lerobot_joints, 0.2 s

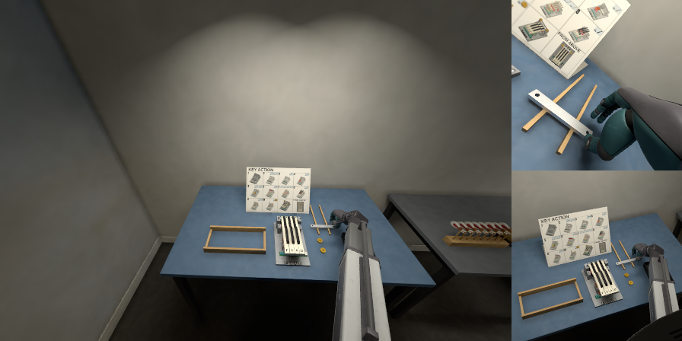R joints 28 78 145 29 -42 -43, 721 -271 53, 11 0 -99, 99 -1 11, 30, tips 15 25 122, 24 70 123, 6 70 122, -8 31 78, -18 32 70. Torso joints 693. Base. Camera 43 173 872, 83 2 -56, 3 -100 0
{"j1.pos": 27.9, "j2.pos": 77.7, "j3.pos": 144.8, "j4.pos": 28.5, "j5.pos": -41.7, "j6.pos": -42.8, "grip.pos": 32, "thumb_x.pos": 15.3, "thumb_y.pos": 25.3, "thumb_z.pos": 121.6, "index_x.pos": 23.5, "index_y.pos": 69.8, "index_z.pos": 122.8, "middle_x.pos": 5.8, "middle_y.pos": 70.1, "middle_z.pos": 122.5, "ring_x.pos": -8.2, "ring_y.pos": 31.0, "ring_z.pos": 77.9, "little_x.pos": -18.2, "little_y.pos": 31.9, "little_z.pos": 70.1, "t1.pos": 693.1, "forward.pos": 0.0, "left.pos": 0.0, "turn_left.pos": 0.0}

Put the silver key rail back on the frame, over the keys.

{"j1.pos": 27.8, "j2.pos": 76.6, "j3.pos": 148.1, "j4.pos": 28.6, "j5.pos": -40.7, "j6.pos": -43.0, "grip.pos": 32, "thumb_x.pos": 15.2, "thumb_y.pos": 25.4, "thumb_z.pos": 121.6, "index_x.pos": 23.5, "index_y.pos": 69.9, "index_z.pos": 122.8, "middle_x.pos": 5.8, "middle_y.pos": 70.1, "middle_z.pos": 122.4, "ring_x.pos": -8.2, "ring_y.pos": 30.9, "ring_z.pos": 77.6, "little_x.pos": -18.0, "little_y.pos": 32.2, "little_z.pos": 70.4, "t1.pos": 693.1, "forward.pos": 0.0, "left.pos": 0.1, "turn_left.pos": 0.0}
